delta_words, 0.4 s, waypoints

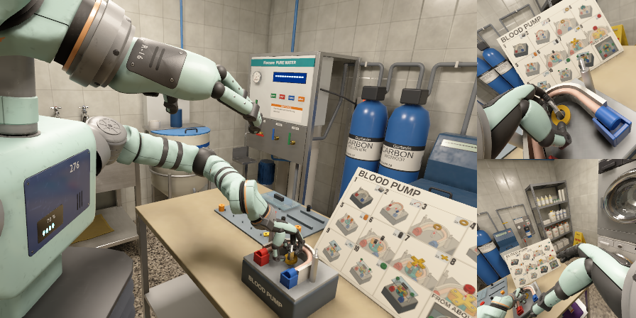R -28 41 317, 22 56 80, 96 4 -29, 81, tips 13 -10 103, 18 89 104, 3 90 105. L 149 428 604, 19 95 -24, -85 4 -53, 17, tips 13 -18 91, 14 -57 91, 5 -37 57. Base. Camera 516, 1 28 96, 100 -5 0

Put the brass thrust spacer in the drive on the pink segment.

R right 0 L down 1 tipaway 0 close 15t500496499i501503499m500500498 B500500500
